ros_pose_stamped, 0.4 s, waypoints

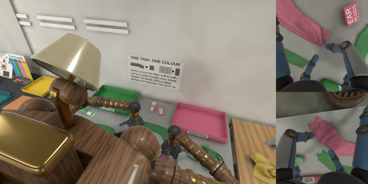R 407 -351 873, 0 0 -100, 79 62 0, 74, tips 0 -47 178, 143 0 160, 0 46 178, -144 0 159. L 526 -54 882, 1 0 -100, -98 19 -1, 40, tips 0 30 179, 146 0 157, 0 -30 179, -145 0 158. Base. Camera -244 -368 1908, 75 28 -60, 35 -94 -1
right_pose: {position: {x: 0.4073, y: -0.3510, z: 0.8732}, orientation: {x: 0.438, y: 0.899, z: -0.001, w: 0.002}}
right_gripper: {position: 0.0739}
right_thumb: {thumb_x: 0.0000, thumb_y: -0.0472, thumb_z: 0.1784}
right_index: {index_x: 0.1428, index_y: -0.0001, index_z: 0.1604}
right_middle: {middle_x: 0.0001, middle_y: 0.0462, middle_z: 0.1782}
right_ring: {ring_x: -0.1442, ring_y: 0.0000, ring_z: 0.1591}
left_pose: {position: {x: 0.5262, y: -0.0543, z: 0.8815}, orientation: {x: -0.636, y: 0.771, z: -0.001, w: 0.003}}
left_gripper: {position: 0.0402}
left_thumb: {thumb_x: 0.0000, thumb_y: 0.0300, thumb_z: 0.1786}
left_index: {index_x: 0.1461, index_y: 0.0000, index_z: 0.1573}
left_middle: {middle_x: 0.0000, middle_y: -0.0297, middle_z: 0.1789}
left_ring: {ring_x: -0.1455, ring_y: 0.0000, ring_z: 0.1581}
base: {forward: 0.0000, left: 0.0000, turn_left: 0.000}

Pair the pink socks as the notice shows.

right_pose: {position: {x: 0.4073, y: -0.3507, z: 0.8963}, orientation: {x: 0.441, y: 0.898, z: -0.002, w: -0.003}}
right_gripper: {position: 0.0646}
right_thumb: {thumb_x: 0.0000, thumb_y: -0.0446, thumb_z: 0.1777}
right_index: {index_x: 0.1458, index_y: 0.0002, index_z: 0.1575}
right_middle: {middle_x: 0.0001, middle_y: 0.0444, middle_z: 0.1791}
right_ring: {ring_x: -0.1464, ring_y: 0.0000, ring_z: 0.1578}
left_pose: {position: {x: 0.5256, y: -0.0544, z: 0.9039}, orientation: {x: -0.637, y: 0.771, z: -0.002, w: 0.002}}
left_gripper: {position: 0.0400}
left_thumb: {thumb_x: 0.0000, thumb_y: 0.0303, thumb_z: 0.1783}
left_index: {index_x: 0.1452, index_y: 0.0000, index_z: 0.1576}
left_middle: {middle_x: 0.0000, middle_y: -0.0304, middle_z: 0.1785}
left_ring: {ring_x: -0.1464, ring_y: 0.0000, ring_z: 0.1575}
base: {forward: 0.0003, left: -0.0002, turn_left: 0.000}
